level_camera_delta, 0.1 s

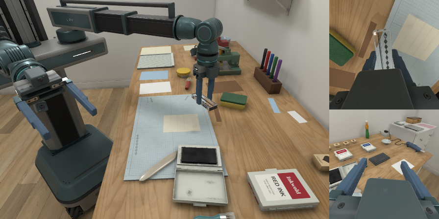R -192 222 302, 70 27 -66, -69 -1 -73, 80. L 120 397 628, -1 100 0, -88 -1 -47, 36. Camera 467, -3 57 82, 100 6 0

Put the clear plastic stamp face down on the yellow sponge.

R500500500 L530500512500483500496
